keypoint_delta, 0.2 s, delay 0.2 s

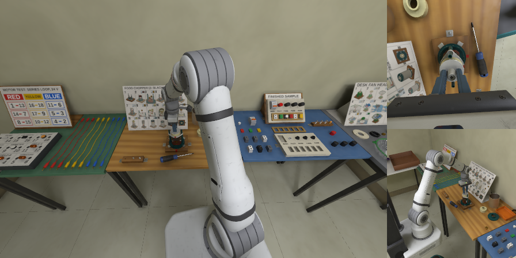R -106 559 565, 0 100 0, 3 0 -100, 21. Base. Camera 710, 0 71 71, 100 0 0

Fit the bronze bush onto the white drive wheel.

R529466500 B500500500
